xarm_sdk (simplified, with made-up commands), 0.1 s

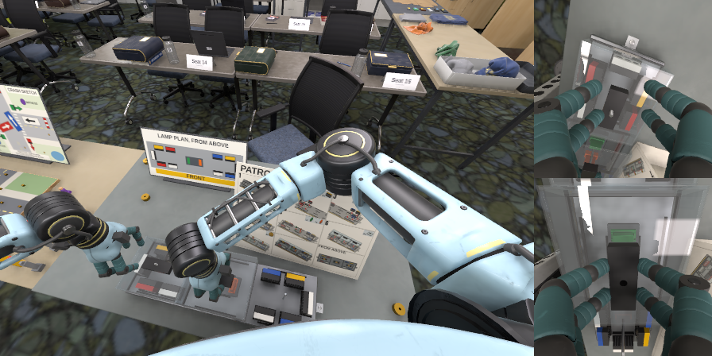R 251 103 972, -1 0 -100, 94 -34 -1, 24, tips 19 -20 130, 19 21 130, -19 21 130, -19 -20 130. L 331 321 1001, 0 0 -100, 100 -1 0, 42, tips 19 29 131, 19 -29 131, -19 -30 131, -19 30 131. Base. Camera 127 -8 1530, 60 -9 -79, -15 -99 0
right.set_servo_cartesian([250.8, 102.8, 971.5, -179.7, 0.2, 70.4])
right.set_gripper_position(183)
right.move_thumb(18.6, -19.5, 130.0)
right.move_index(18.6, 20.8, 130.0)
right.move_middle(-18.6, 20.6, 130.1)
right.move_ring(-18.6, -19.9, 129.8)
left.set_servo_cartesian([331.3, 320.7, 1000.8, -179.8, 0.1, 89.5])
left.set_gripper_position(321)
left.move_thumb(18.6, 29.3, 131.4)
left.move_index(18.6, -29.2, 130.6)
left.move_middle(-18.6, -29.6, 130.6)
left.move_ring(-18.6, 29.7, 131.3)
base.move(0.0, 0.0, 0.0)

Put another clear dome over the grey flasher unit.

right.set_servo_cartesian([250.5, 102.6, 954.1, -179.7, 0.0, 70.5])
right.set_gripper_position(71)
right.move_thumb(18.5, -6.1, 124.9)
right.move_index(18.6, -0.1, 121.6)
right.move_middle(-18.6, -0.2, 121.8)
right.move_ring(-18.6, -0.4, 121.6)
left.set_servo_cartesian([331.2, 320.7, 1000.7, -179.8, 0.0, 89.5])
left.set_gripper_position(325)
left.move_thumb(18.6, 29.2, 131.5)
left.move_index(18.6, -29.3, 130.6)
left.move_middle(-18.6, -29.0, 130.8)
left.move_ring(-18.6, 29.6, 131.4)
base.move(-0.1, 0.1, 0.0)
